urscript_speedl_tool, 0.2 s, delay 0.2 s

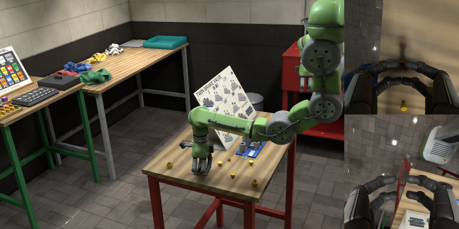R 617 755 1829, 0 100 0, -23 0 -97, 16, tips 19 -16 131, 18 16 131, -18 16 131, -18 -17 131. L 51 867 1320, 0 100 0, 35 0 94, 8, tips 19 12 131, 18 -12 131, -18 -6 130, -18 6 129. Base. Camera 882, -4 41 91, 100 9 0

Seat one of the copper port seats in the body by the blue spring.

speedl(in_tool([0.002, -0.001, 0.000, 0.00, 0.00, 0.00]), a=5) # right
rq_move(223) # right
set_thumb([0.000, 0.000, 0.000]) # right
set_index([0.000, 0.000, 0.000]) # right
set_middle([0.000, 0.000, 0.000]) # right
set_ring([0.000, 0.000, 0.000]) # right
speedl(in_tool([-0.104, 0.200, -0.083, 0.00, 0.00, -0.74]), a=5) # left
rq_move(255) # left
set_thumb([0.000, 0.000, 0.000]) # left
set_index([0.000, 0.005, -0.002]) # left
set_middle([0.000, 0.006, -0.002]) # left
set_ring([0.000, -0.008, -0.002]) # left
set_base([0.000, 0.000, 0.00])
